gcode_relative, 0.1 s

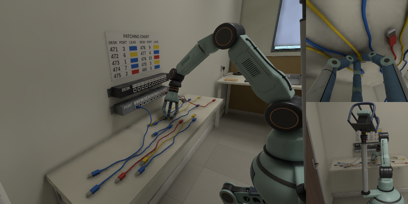R 487 6 19, 1 41 -91, -49 79 36, 8, tips 0 -9 147, 16 11 145, -7 5 147. Base. Camera 42 728 413, 57 -75 -33, -80 -59 -6

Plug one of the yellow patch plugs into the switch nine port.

G91 G1 X0.0 Y0.0 Z0.0 A0.0 B0.0 C0.0 S0.0
